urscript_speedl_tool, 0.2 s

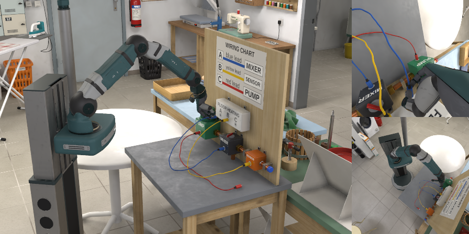R 183 836 2159, 72 65 -23, -33 61 72, 4, tips 18 33 106, 18 59 108, 7 46 63. Base. Camera 1857, 0 36 93, 100 1 0

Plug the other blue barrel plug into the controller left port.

speedl(in_tool([-0.025, 0.000, 0.006, 0.12, -0.56, 0.03]), a=5)
rq_move(255)
set_thumb([0.000, 0.000, 0.000])
set_index([0.000, 0.000, 0.000])
set_middle([0.000, 0.000, 0.000])
set_base([0.000, 0.000, 0.00])
